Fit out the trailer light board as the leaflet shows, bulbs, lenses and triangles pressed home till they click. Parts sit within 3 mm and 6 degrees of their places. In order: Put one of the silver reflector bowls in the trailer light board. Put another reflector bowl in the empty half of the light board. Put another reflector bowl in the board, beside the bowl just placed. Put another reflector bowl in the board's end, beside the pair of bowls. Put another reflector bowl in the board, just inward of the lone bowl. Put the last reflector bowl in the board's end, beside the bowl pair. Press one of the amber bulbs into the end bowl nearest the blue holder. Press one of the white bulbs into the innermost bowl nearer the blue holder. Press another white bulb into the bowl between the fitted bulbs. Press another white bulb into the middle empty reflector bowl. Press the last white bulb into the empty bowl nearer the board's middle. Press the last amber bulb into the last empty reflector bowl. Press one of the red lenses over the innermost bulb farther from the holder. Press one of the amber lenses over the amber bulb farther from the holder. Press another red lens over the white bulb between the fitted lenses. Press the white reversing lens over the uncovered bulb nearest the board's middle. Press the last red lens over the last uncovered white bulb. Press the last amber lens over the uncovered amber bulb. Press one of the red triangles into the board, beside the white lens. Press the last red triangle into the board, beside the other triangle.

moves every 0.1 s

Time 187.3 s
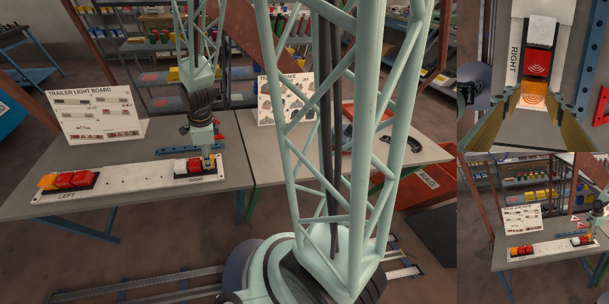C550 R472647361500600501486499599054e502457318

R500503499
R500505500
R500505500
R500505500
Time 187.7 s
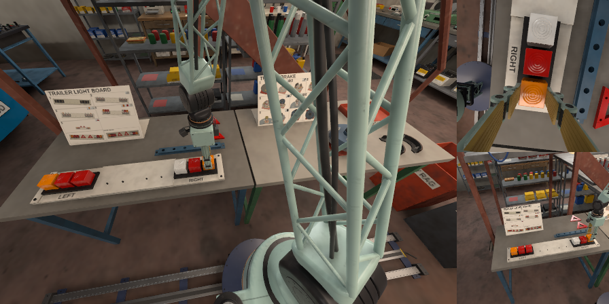C550 R472649361500600501486499599054e501458319

R500505500
R500506500
R500505500
R500505500
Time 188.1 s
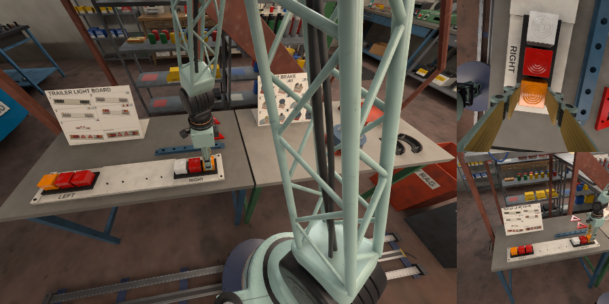C550 R472651361500600501486499599054e500459320

R500507500
R500509500
R500500500
hold
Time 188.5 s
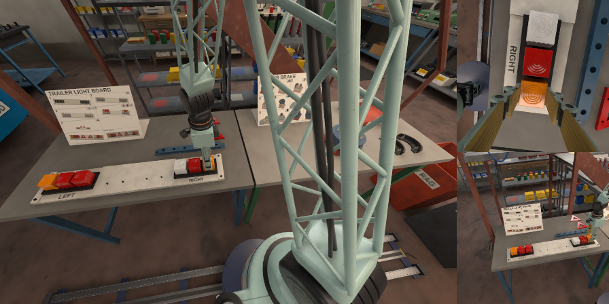C550 R472651361500600501486499599054e500459320

hold
hold
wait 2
R500499500
R500498500
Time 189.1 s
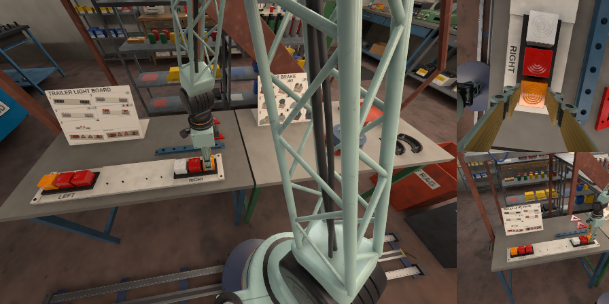C550 R472651361500600501486499599054e500459320

hold
hold
R500500500
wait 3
R500500500500500500511
hold
hold
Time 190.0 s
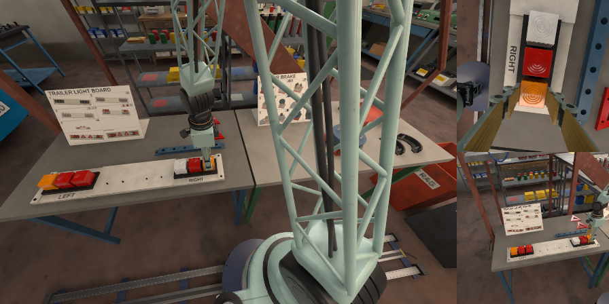C550 R472651361500600501486499599057e500459321

hold
hold
hold
R500497500
R500488500
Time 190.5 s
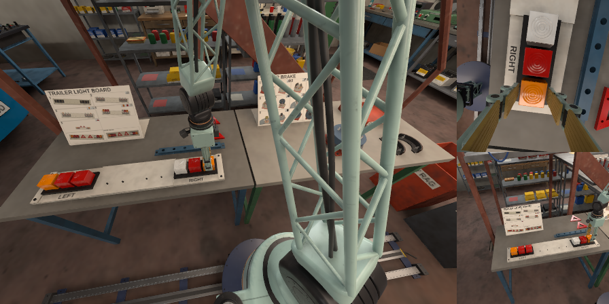C550 R472650361500600501486499599066e500459320

R500476501
R501462505
R501460517
R502477536
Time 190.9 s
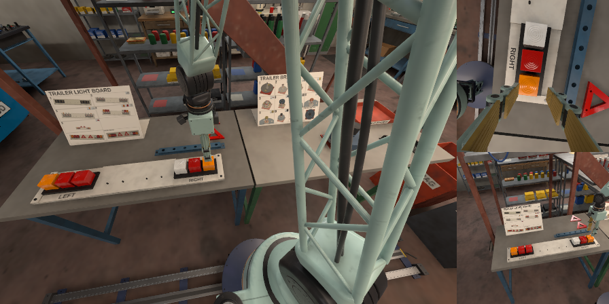C550 R472635367499600502486498599066e508453311

R501500553499500499464
R502515560
R502520560
R502522560501500500500
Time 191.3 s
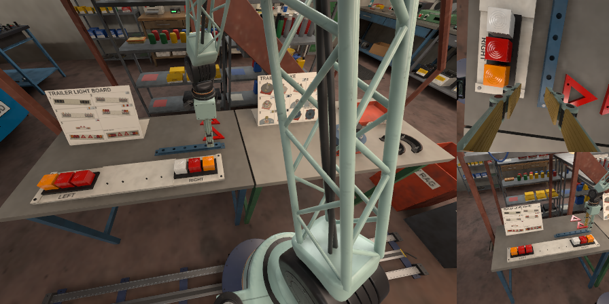C550 R473641391500600498486502599050e507460327

R502522559
R503520556
R502518548
R502513534
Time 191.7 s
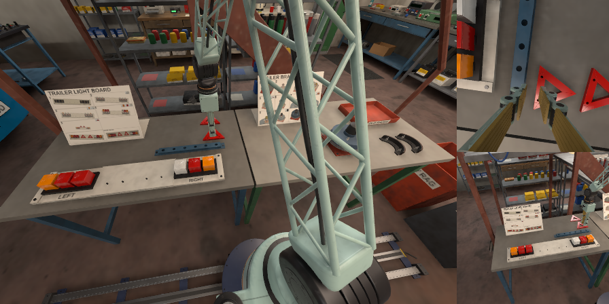C550 R474648413500600497486503599030e505472345

R501508520
hold
hold
R500500500
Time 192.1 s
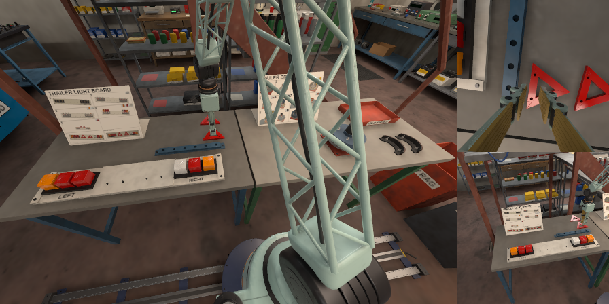C550 R474650417500600499486501599030e505474348

hold
hold
R500505499
R500512500
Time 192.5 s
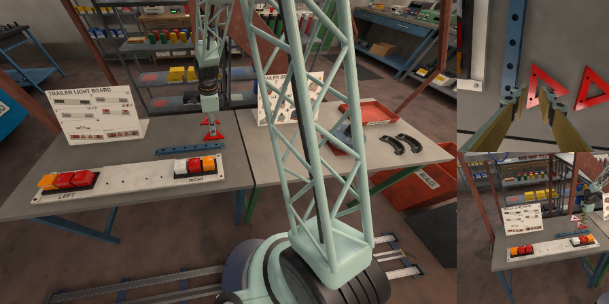C550 R474651417500600500486500599030e505475348

R500521500
R500525500
R500523500
R500515500
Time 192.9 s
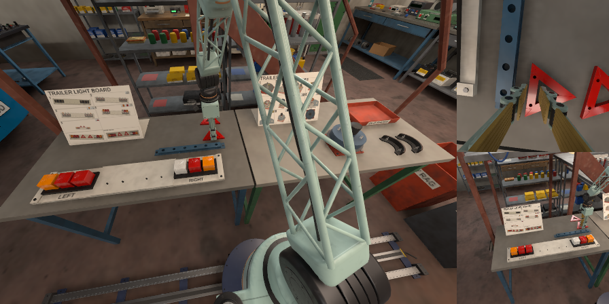C550 R474661417500600500486500599030e502480353

R500508500
R500505500501500500481
hold
R500501500
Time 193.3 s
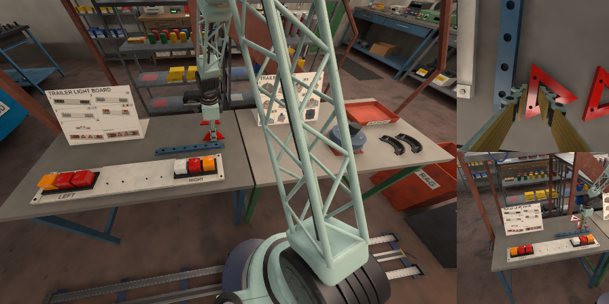C550 R474663417500600500486500599021e502481355

hold
hold
hold
hold
R499493500
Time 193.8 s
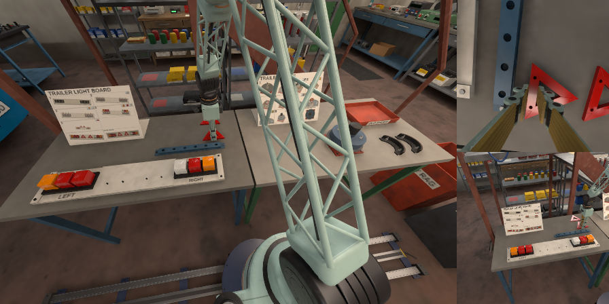C550 R474662417500600501486500599020e502481354

R498484498
R493470492
R485462484
R474466472499500500500
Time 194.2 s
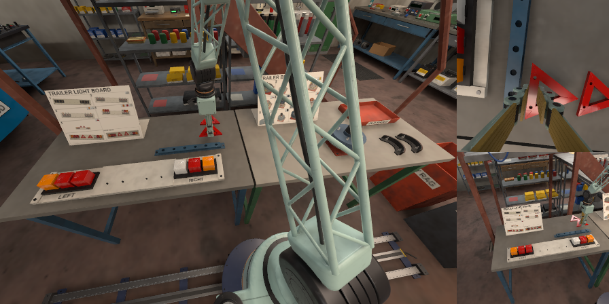C550 R471651413500600501486499599020e502474346

R465479463
R460491458
R458494456
R458496456
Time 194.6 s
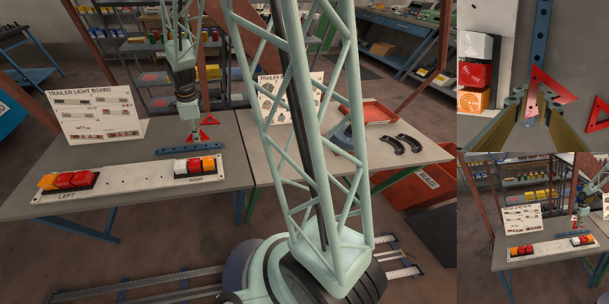C550 R453645394501600502486498599020e495468333

R459495456
R459495455
R458496455
R458496455
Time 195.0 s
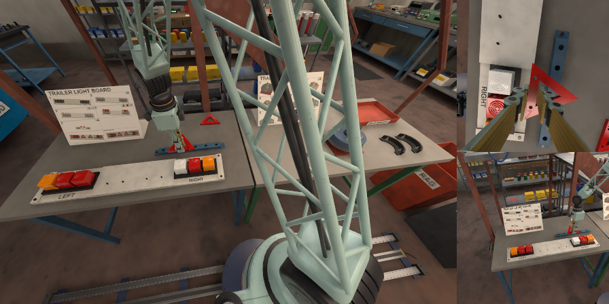C550 R435642375501600502486498599020e485465321

R458496456
R458496456
R458496456
R459498456
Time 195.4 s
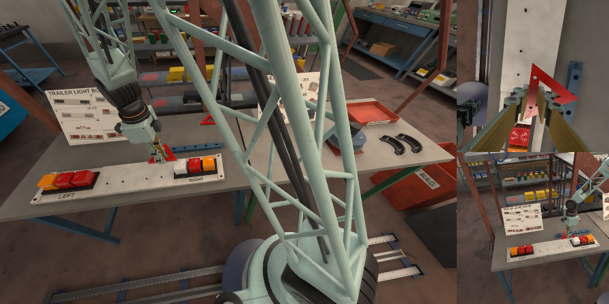C550 R419641358501600502486498599020e476464310

R461503458
R471521469
R483537482
R493537494
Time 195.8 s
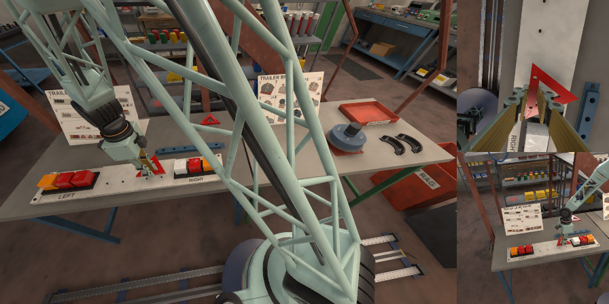C550 R407648345502600501486499599020e465469306

R499523498
R501510500
R500504500
hold
hold
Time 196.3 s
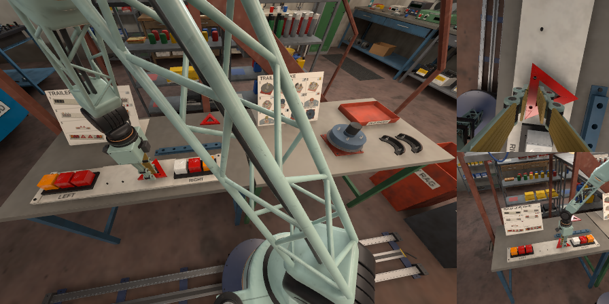C550 R407655345500600500486500599020e462472308

hold
hold
R499502501500500499500
R499504501
R499505500
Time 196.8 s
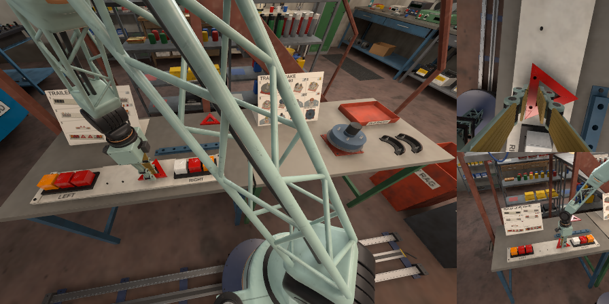C550 R406656345501600500486500599020e461473309

R500505500
R500505500
R500506500
R500505500
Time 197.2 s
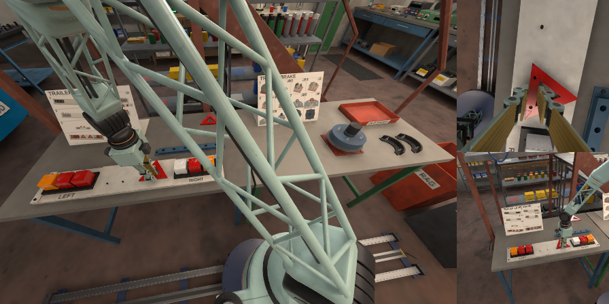C550 R406658345501600500486500599020e460474309

R500505500
R500507500
R500510500
R500512500
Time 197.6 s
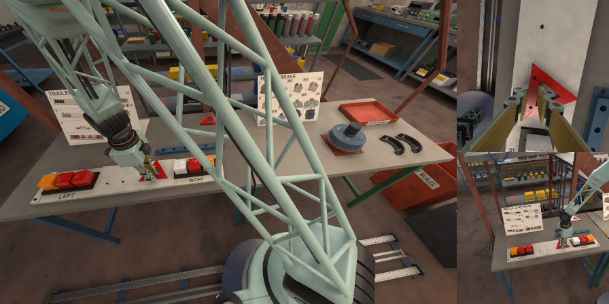C550 R406658345501600500486500599020e459474310

R500500500500500500500
hold
hold
hold
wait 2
